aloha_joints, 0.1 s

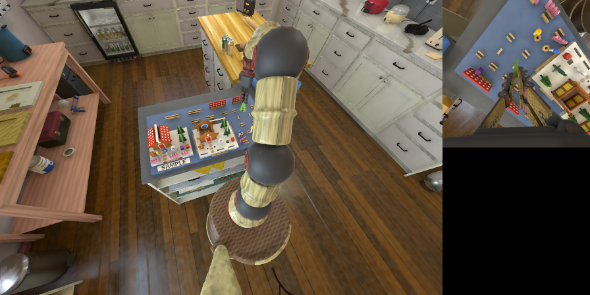R joints 41 13 25 82 -1 59 -68, 490 -396 204, 0 -1 -100, -46 89 -1, 6. Torso joints 221. Base. Camera 29 145 836, 39 -31 -87, -62 -79 0
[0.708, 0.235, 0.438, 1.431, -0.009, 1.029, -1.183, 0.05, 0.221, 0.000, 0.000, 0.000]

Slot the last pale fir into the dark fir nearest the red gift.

[0.667, 0.157, 0.455, 1.510, -0.009, 1.023, -0.977, 0.00, 0.221, 0.000, 0.000, 0.000]
